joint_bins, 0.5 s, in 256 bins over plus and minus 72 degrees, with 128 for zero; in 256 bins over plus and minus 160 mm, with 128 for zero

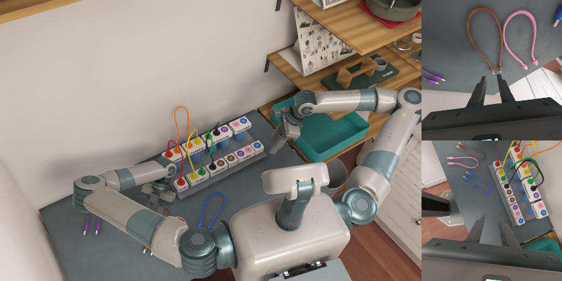R joints 110 55 -106 129 100 -65 -3, 491 -189 318, 9 29 -95, 96 -27 0, 40. L joints 78 43 -111 107 91 -100 28, 405 340 83, -50 40 -77, -62 -78 0, 31. Torso joints 800. Base. Camera -345 375 1559, 59 -21 -78, -30 -95 3

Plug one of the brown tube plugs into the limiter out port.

128 128 128 128 128 128 128 80 124 132 126 130 122 132 128 62 128 128 128 128
